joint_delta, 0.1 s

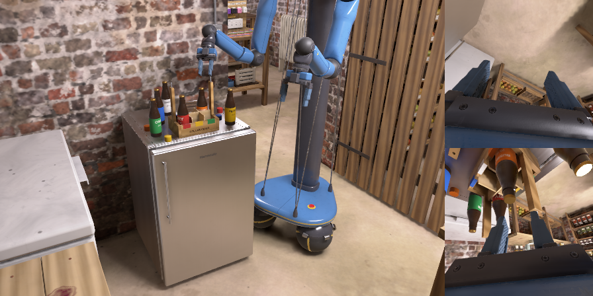R joints 28 5 122 30 -103 -42, 501 -312 1119, 52 28 -81, -47 88 1, 40. L joints 0 16 109 0 -109 0, 558 215 1094, 27 0 -96, 0 100 0, 94. Torso joints 831. Base. Camera 1939 913 1626, -71 -55 -44, -61 79 -1

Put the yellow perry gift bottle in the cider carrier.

R412452588391475648504 L501500500501500499500 B500500500
